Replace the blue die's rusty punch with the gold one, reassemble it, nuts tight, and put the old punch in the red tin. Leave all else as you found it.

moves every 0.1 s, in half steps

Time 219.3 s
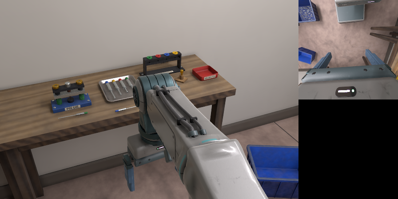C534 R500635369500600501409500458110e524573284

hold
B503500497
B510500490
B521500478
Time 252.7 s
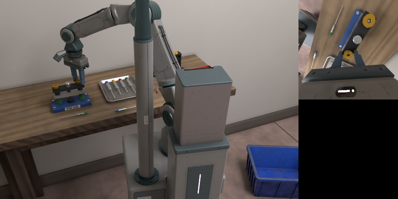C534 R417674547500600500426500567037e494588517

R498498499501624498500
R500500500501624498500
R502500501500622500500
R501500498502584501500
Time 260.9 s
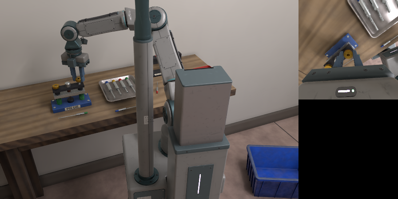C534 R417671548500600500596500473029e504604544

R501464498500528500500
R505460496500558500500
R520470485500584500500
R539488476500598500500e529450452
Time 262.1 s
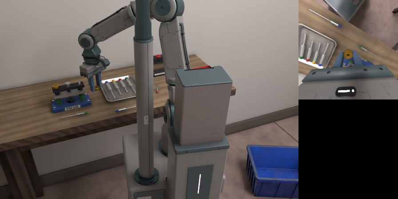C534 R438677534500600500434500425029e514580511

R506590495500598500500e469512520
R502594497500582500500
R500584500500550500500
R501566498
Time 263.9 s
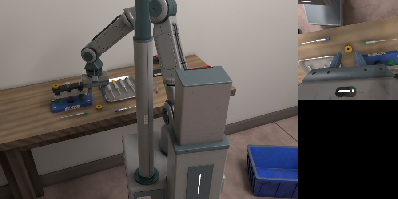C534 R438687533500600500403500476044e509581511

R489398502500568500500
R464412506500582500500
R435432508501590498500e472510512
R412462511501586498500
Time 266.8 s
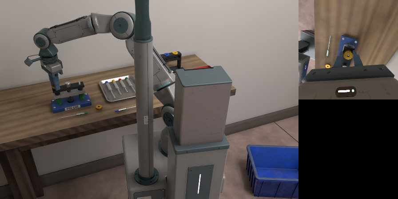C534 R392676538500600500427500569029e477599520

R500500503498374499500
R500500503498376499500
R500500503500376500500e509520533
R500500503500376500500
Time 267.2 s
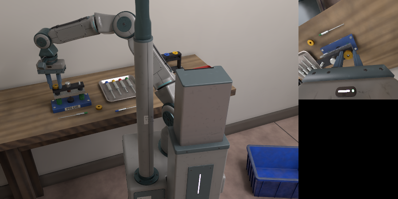C534 R392676538500600500401500486029e478602526

R499500502498376499500
R499500502498374499500
R499500502499374502500e506524533
R499500502499376502500
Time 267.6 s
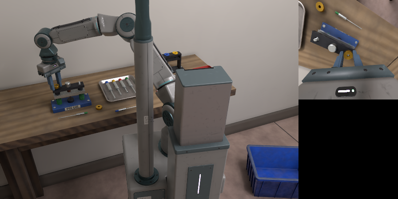C534 R393676538500600500448500414029e480606532

R499500502499376502500
R499500502497374500500e503528531
R497500500498374499500
R498500499498376499500e501532530
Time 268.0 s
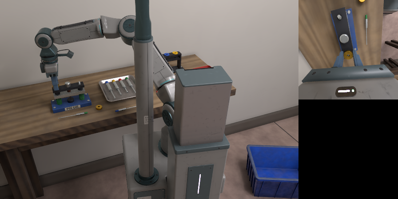C534 R393676538500600500534500406029e480611538

R498500499499376502500
R498500499497374500500
R498500499498374499500e501532523
R501500498498376499500
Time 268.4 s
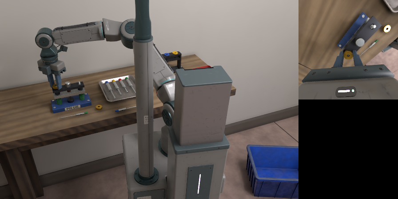C534 R393676539500600500595500467029e481617543

R501500498498376499500
R501500498498376499500e498532520
R501500498498382499500
R504500498498424499500
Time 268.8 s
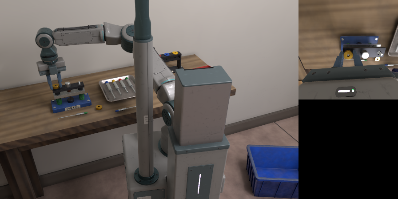C534 R393676539500600500586500551029e480623547

R504500498500470500500
hold
hold
R500498500500500500500
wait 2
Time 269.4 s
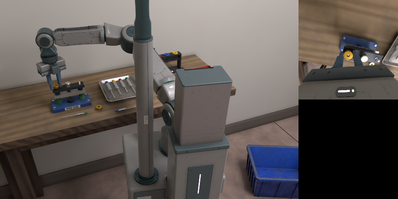C534 R392676539500600500578500563029e480624547

hold
R500500500500500500500
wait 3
R500500500500500500510
R500500500500500500508
hold
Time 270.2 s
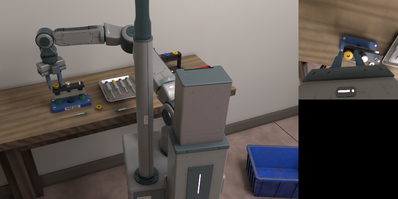C534 R392676539500600500578500563037e480624547

R503500500500532500500
R504500498498580499500
R503498500500614500500e503476485
R501498498500624500500
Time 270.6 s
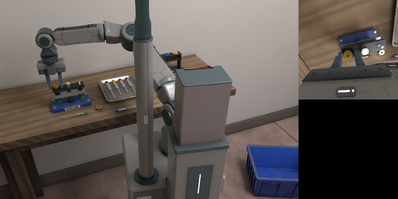C534 R393676538500600500600500509037e481620545

R500500500500624500500
R500500500500624500500e499472480
R500500500500624500500
R501500498500624500500e501474478
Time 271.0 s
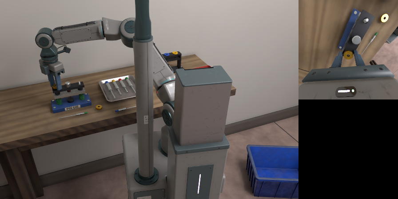C534 R393676538500600500570500428037e481614541

R501498498501624498500
R500500500500626500500
R500498500502626501500e497474476
R502498501502624501500
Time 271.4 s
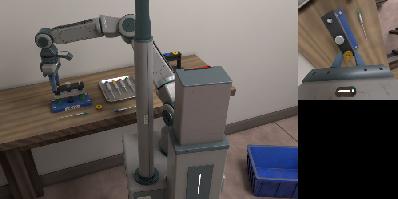C534 R393675538500600500488500401037e480609536

R500500500500624500500
R500500500500624500500
R500500500500624500500e494482474
R502500501500624500500
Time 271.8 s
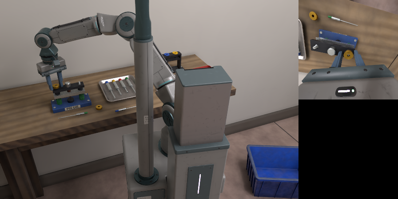C534 R393676538500600500415500447037e479604530

R500498500500624500500
R500498500503624500500e492484470
R500498500503624500500
R500500500500624500500
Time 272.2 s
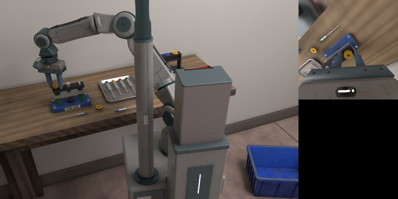C534 R392675538500600500405500532037e478601524

R500498500500624500500
R500500500502624501500e491488474
R500500500502624501500
R501500498502624501500
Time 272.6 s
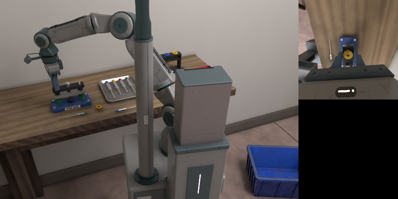C534 R392675538500600500465500594037e476598518

R500500500500594500500
R500498500500546500463
hold
hold
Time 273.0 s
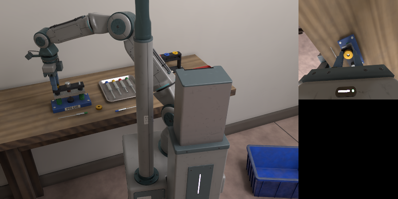C534 R392675538500600500496500600029e475597515

hold
hold
R500500500500470500500
R500500500500422500500e507506522
R500500500500388500500
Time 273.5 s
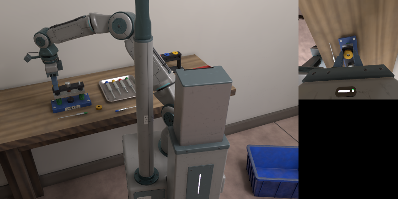C534 R392675538500600500462500592029e475598517

R500500500500376500500
R500500500500374500500
R502500501498376499500e510516531
R502500501498376499500
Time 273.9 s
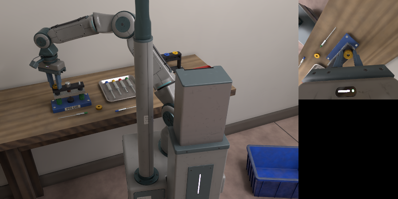C534 R392675538500600501404500528029e477600522

R502500501498376499500
R500500500498376499500e506518533
R500500500498376499500
R500500500498376499500
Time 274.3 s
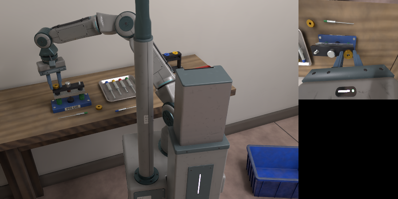C534 R392675538500600500418500443029e479603529

R502500501498374499500e505524531
R502500501498374499500
R502500501498376499500
R502500501500376500500e504526529
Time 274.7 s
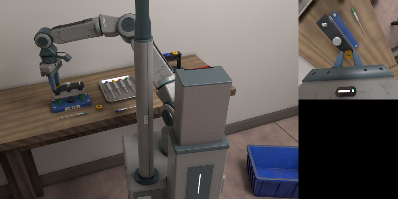C534 R392675538500600500492500400029e480608534

R502500501500376500500
R502500501498376499500
R500500500498376499500e500530527
R500500500498376499500
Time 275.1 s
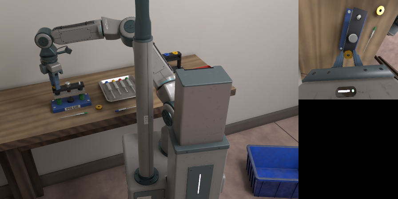C534 R393675538500600500573500431029e481613540

R500500500498376499500
R502500501498374499500e499532522
R500500503498374499500
R500500503498376499500
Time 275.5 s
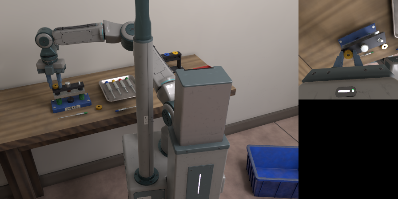C534 R393675538500600500599500514029e481619545

R500500503500376500500e496528519
R500500503500406500500
R499500502500454500500
hold
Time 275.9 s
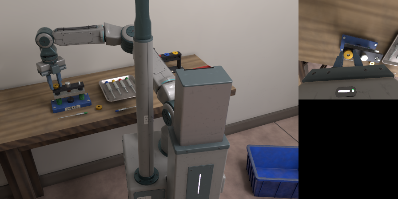C534 R393675538500600500578500562029e480623547

hold
R500500500500500500500
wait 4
R500500500500500500500
hold
hold
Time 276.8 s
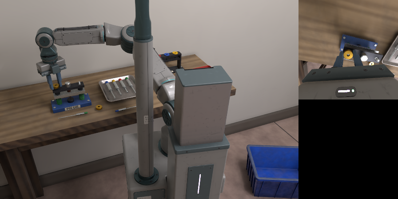C534 R393675538500600500577500563029e480623547

hold
R500500500500502500510
R500500500500502500508
hold
R501500498500500500500
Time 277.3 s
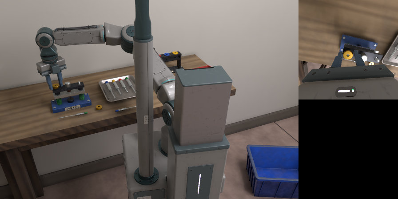C534 R393675539500600500578500563037e480623547

R501500498500516500500
R500500500500562500500
R500500500500602500500e500478486
R500498500500622500500
